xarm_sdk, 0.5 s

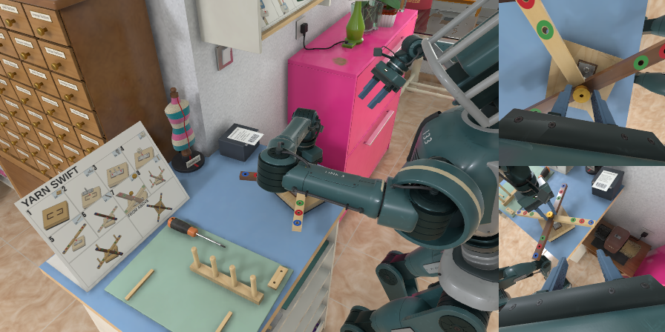R 401 -247 237, 38 52 -77, 81 -59 0, 55. L 454 38 86, -1 0 -100, -98 21 1, 37. Base. Camera -50 834 909, 52 -57 -64, -77 -64 -6
right.set_servo_cartesian([401.1, -247.1, 237.2, -180.0, -39.9, 53.8])
right.set_gripper_position(424)
left.set_servo_cartesian([453.8, 38.0, 85.7, 179.4, 0.0, -102.3])
left.set_gripper_position(288)
base.move(0.0, 0.0, 0.0)

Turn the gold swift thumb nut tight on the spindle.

right.set_servo_cartesian([401.3, -246.8, 237.7, -180.0, -39.9, 53.8])
left.set_servo_cartesian([453.6, 38.2, 85.6, 179.7, 0.3, -37.7])
base.move(-0.1, 0.0, 0.0)
